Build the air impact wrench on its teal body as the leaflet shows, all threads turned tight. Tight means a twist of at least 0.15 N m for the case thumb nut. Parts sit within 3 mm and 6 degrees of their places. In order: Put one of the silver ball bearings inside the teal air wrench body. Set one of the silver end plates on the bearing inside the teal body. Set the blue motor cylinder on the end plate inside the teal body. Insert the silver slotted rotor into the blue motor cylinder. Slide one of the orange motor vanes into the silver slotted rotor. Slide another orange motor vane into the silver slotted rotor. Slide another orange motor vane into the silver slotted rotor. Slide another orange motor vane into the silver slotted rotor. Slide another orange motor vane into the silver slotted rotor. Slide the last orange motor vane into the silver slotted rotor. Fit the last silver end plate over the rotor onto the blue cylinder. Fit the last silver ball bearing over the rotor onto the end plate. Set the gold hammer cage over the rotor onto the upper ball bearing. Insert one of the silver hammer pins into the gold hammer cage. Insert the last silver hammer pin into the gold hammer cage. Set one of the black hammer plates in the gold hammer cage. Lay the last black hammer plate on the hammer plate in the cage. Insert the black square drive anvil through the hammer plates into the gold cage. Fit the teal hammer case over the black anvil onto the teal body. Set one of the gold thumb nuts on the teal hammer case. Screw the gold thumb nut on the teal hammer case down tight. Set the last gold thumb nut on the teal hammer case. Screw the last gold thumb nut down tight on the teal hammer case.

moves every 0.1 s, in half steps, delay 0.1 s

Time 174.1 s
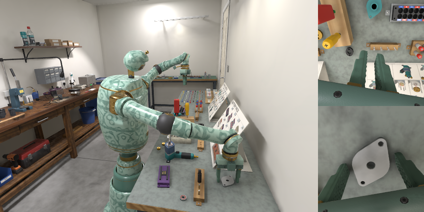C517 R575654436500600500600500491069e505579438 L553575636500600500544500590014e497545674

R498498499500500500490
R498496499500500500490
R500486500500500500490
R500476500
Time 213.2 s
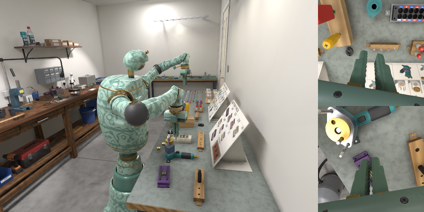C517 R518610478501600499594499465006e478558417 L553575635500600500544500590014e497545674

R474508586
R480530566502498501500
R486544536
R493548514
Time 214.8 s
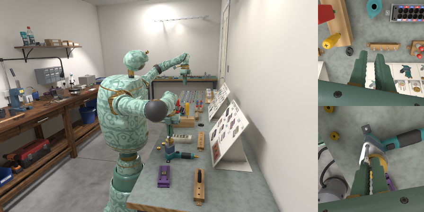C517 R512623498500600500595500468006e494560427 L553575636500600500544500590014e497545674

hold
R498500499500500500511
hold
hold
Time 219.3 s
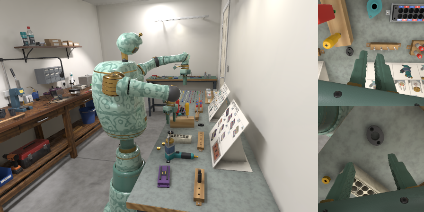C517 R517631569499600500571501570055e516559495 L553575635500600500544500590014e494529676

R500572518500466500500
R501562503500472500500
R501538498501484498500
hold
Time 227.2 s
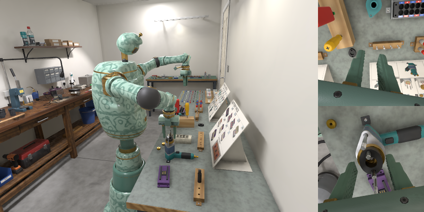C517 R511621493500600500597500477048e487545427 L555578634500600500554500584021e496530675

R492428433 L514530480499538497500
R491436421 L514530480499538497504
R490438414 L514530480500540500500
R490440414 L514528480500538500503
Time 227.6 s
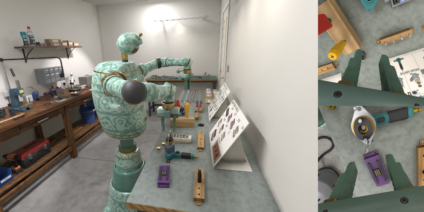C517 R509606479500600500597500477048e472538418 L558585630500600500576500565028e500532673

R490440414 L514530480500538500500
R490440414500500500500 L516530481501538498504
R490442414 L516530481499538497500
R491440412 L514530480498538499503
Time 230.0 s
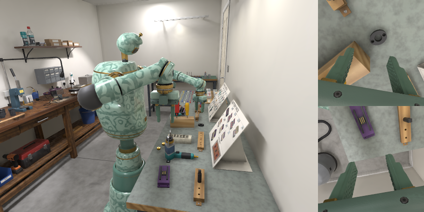C517 R505575436500600500597500477048e439539410 L579625605500600500551500414055e524553649

L512532486500538500500
L508532488500538500500
L506534492499538497500
L505536496499538497500e501516489
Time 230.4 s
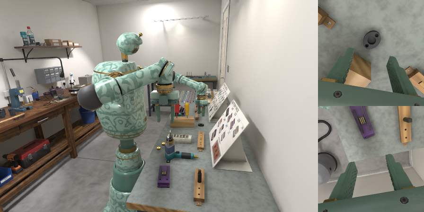C517 R505575436500600500597500477048e439539410 L581632602499600500524500403055e526558644

L501538498501538498500
L501536498500538500500
L501538498500538500500
L500536500501536498500
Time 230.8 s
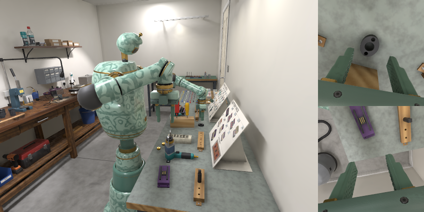C517 R505575436500600500597500477048e439539410 L582640601500600500495500400055e526563641

L497522501501522498500
L500506500498508499500
hold
L499498502500500500500
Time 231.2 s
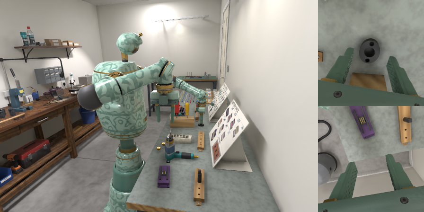C517 R505575436500600500597500477048e439539410 L582645601500600500478500402055e526566640

L497502501
L496516503
L494532504500502500500
L495536504
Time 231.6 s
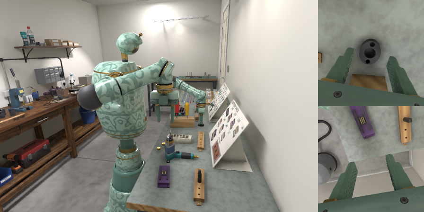C517 R505575436500600500597500477048e439539410 L581648601500600500478500403055e525567640

L498534504
L499520502500500500500
hold
hold
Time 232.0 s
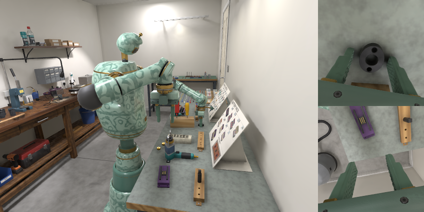C517 R505575436500600500597500477048e439539410 L581653602500600500477500403055e525570638

L500498500500500500460
L500498500500500500460
L500500500500500500460
L499500502500500500490
L499498502500500500490
L500486500500500500490
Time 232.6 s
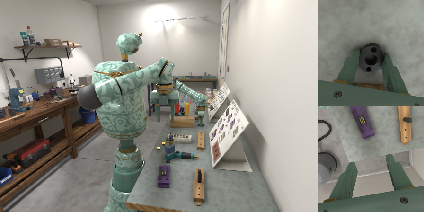C517 R505575436500600500597500477048e439539410 L581653602500600500477500403037e525570638

L500474500
L498470499
L498470499
L500480500
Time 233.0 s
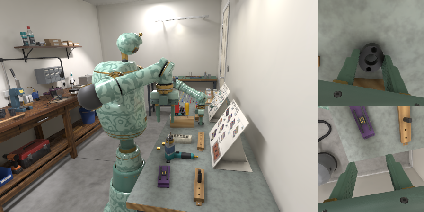C517 R505575436500600500597500477048e439539410 L581649602500600500477500403037e525568640

hold
hold
L500472500
L498444499
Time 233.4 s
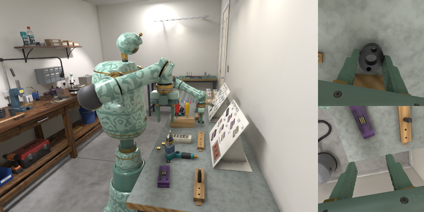C517 R505575436500600500597500477048e439539410 L581647602500600500477500403037e525567640

L490422488500496500500e503454520
L481418472500488500500
L463436445502478501500
L450460423501468503500
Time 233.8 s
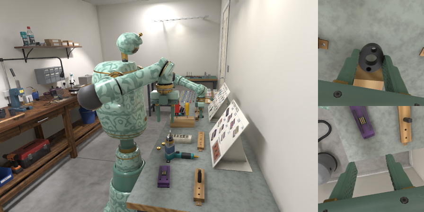C517 R505575436500600500597500477048e439539410 L579633599501600500481500402037e525559644

L443474410499464502500
L442478407499462502500
L440480406499462502500
L441478409499462502500e524474454
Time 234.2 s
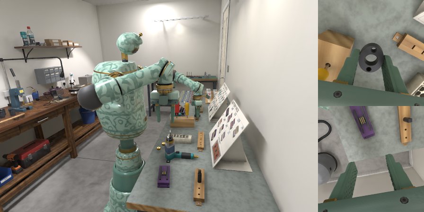C517 R505575436500600500597500477048e439539410 L568626581500600500506500400037e528555640

L441478409499462502500
L442478407499462502500
L443480410499464502500
L441478409499462502500
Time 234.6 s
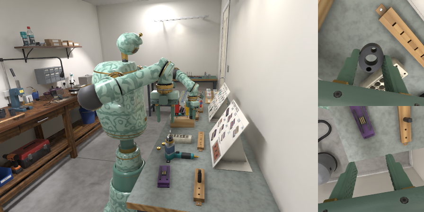C517 R505575436500600500597500477048e439539410 L555622562500600500533500406037e533550628

L441478409500462500500
L441478409500462500500
L441478409499464502500
L443478410499462502500
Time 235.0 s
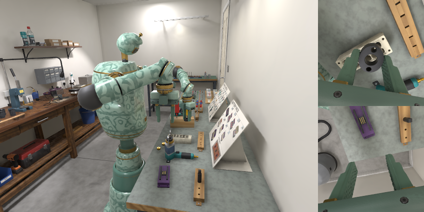C517 R505575436500600500597500477048e439539410 L543618542500600500558500418037e536545612

L444480411499462502500
L443478410500462500500
L443478410500464500500
L443480410499464502500
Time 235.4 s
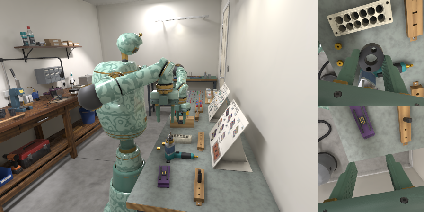C517 R505575436500600500597500477048e439539410 L531613523500600501578500438037e534539592

L441484409499462502500
L443488413500464500500
L449496420498468499500
L458506433498474499500
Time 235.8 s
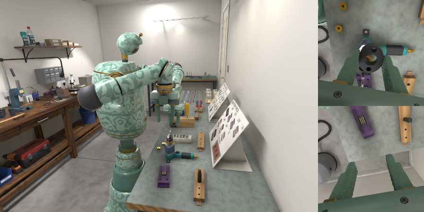C517 R505575436500600500597500477048e439539410 L518610503500600501592501461037e527536572

L472524454497480501500
L484538474497488501500
L493528487
hold
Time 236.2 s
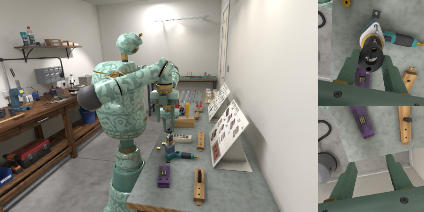C517 R505575436500600500597500477048e439539410 L511615492500600500597500476037e521539561

hold
hold
L504508505504498497500
L507516504e497516496
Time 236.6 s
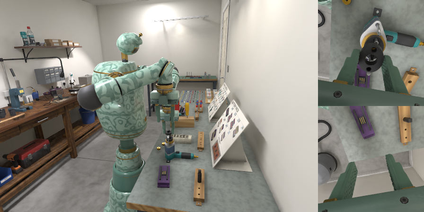C517 R505575436500600500597500477048e439539410 L511616492500600500597500476037e520540561

L504520502502500496500e500524500
L501518503e500516500
Le500508500
hold
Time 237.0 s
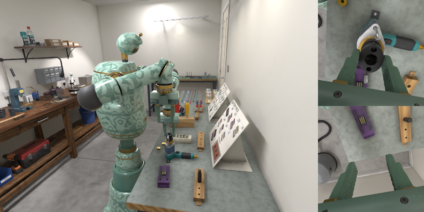C517 R505575436500600500597500477048e439539410 L512620492502600501597498477037e520544560

hold
hold
L500510500
L500520500
L499516502
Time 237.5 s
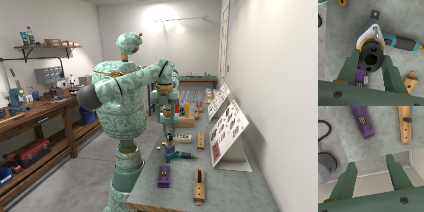C517 R505575436500600500597500477048e439539410 L512621492502600501597498476037e520545560

L499504502
hold
hold
L499500502500500500511
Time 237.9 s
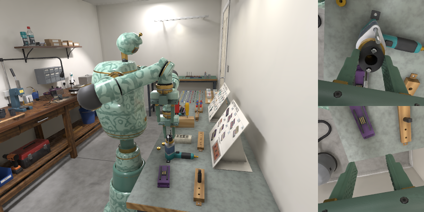C517 R505575436500600500597500477048e439539410 L512623492502600501597498476037e520546560

hold
hold
L500500500
R503504499500500500497 L499492502
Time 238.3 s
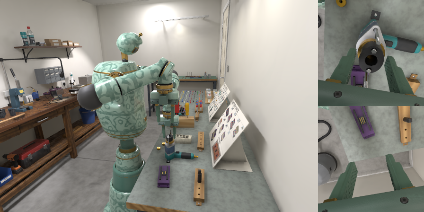C517 R505575436500600500597500477048e439539410 L512623493502600501597498477048e520546560

R514522498 L501468507
R529542497500500500497 L504448522
R543560495 L509446556
R552570495500500500496 L514454588
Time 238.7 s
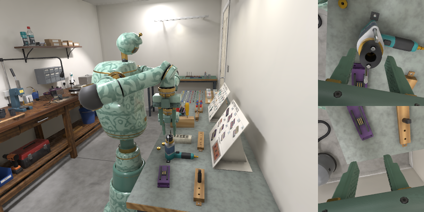C517 R508580435500600500597500477042e441539410 L512617494502600501597498476048e522542563

R556576495 L516462605
R556580495498500499495 L516468609501500503500
R557582493 L515470611
R557580493499502497497 L515470611
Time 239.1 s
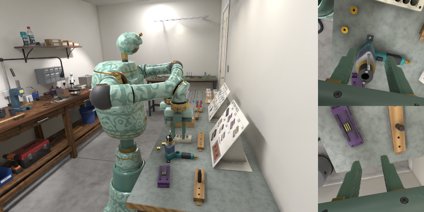C517 R519596434499600500597501477033e450540411 L516609515502600500597498476048e531532582

R557578493 L516472609
R558580492499500497500e561516517 L514472613
R557578493e563518521 L515472611
R553574493 L517470612
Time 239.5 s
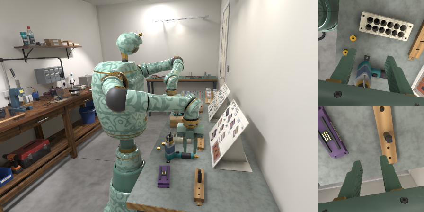C517 R532614433499600500597501477030e463543414 L519602538501600500597499476048e534526605

R544560493 L515470611
R530542495 L516470609
R514522498 L515472611
L515472611
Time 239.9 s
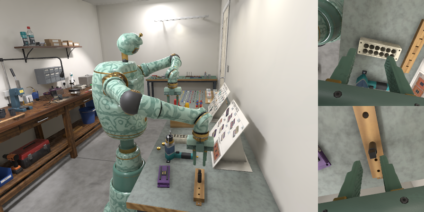C517 R541627431499600500597501477030e473548418 L523596561501600500597499476048e530523630

L515470611500500500500
R500498500 L517470612
L516472609
L516472609
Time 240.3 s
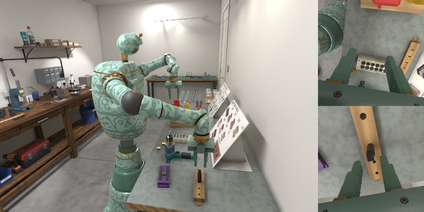C517 R542628431500600500597500477030e474548418 L527590584501600499597499476048e517524655

L516470609
L517470612
L518472610
L517470612504498502500
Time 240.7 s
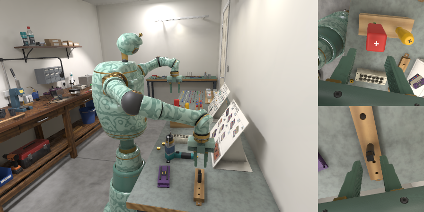C517 R542628431500600500597500477030e474548418 L530583607501600499597499476048e499529673

L516470609
L515472602
L513478585503500499500
L510484564
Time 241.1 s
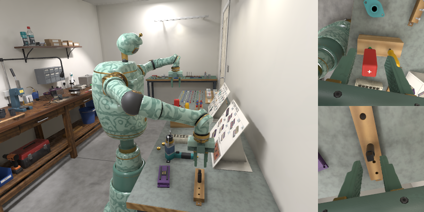C517 R542628431500600500597500477030e474548418 L534577630500600499597500477048e485536681

L505490534
L501496512
hold
hold
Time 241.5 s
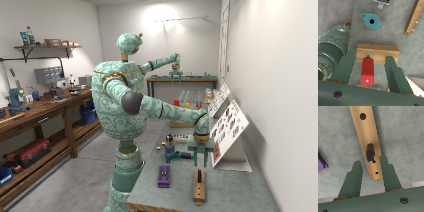C517 R542628431500600500597500477030e474548418 L535575638500600500597500476048e481538682

R499518502
R497538501 L500500500
R498544499500498500500
R500536500
